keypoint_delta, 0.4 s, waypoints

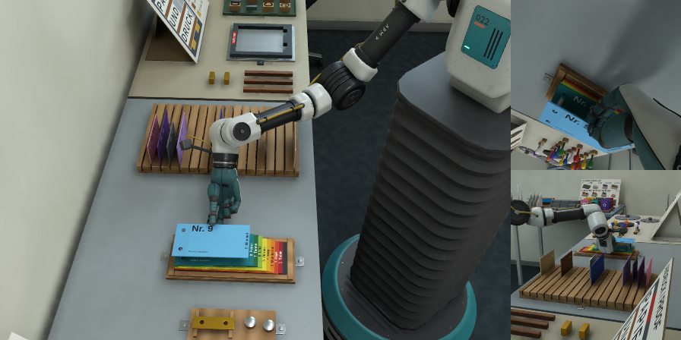R -102 974 720, -11 9 -99, 6 99 9, 0, tips 15 41 123, 24 53 125, 6 54 124, -10 43 56, -22 42 51. Base. Camera 1853, 0 74 68, 100 0 0

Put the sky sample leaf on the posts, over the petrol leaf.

R500505500501504500501504500t501514495i498492497m500493497r500500500l500500500 B500500500
